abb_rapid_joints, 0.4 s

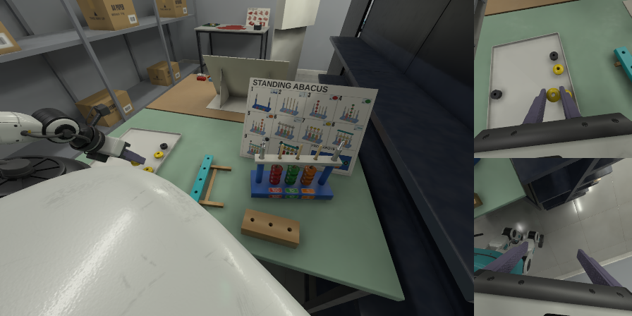R joints -16 100 59 129 -53 115 -127, 250 -340 287, 0 0 -100, 0 -100 0, 128. L joints 70 143 -100 124 -99 34 17, 176 627 59, 42 27 -87, 52 -85 -1, 35. Torso joints 340. Base. Head 46 44. Camera 127 59 493, 50 52 -69, 72 -70 0
T_ROB_R: MoveAbsJ [-15.6,99.6,58.6,128.6,-53.1,115.1,-126.7], vmax, fine, tool0;
T_ROB_R: g_MoveTo 128.0;
T_ROB_L: MoveAbsJ [70.1,143.1,-100.5,123.6,-98.8,33.6,17.1], vmax, fine, tool0;
T_ROB_L: g_MoveTo 34.6;
Set_torso [339.6];
Set_base [0.0,0.0,0.0];
Set_head [45.9,44.0];

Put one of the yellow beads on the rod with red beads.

T_ROB_R: MoveAbsJ [-15.6,99.5,58.6,128.7,-53.1,115.1,-126.7], vmax, fine, tool0;
T_ROB_L: MoveAbsJ [68.8,136.7,-88.6,134.8,-108.9,45.2,40.8], vmax, fine, tool0;
T_ROB_L: g_MoveTo 0.5;
Set_base [-0.2,0.0,0.0];
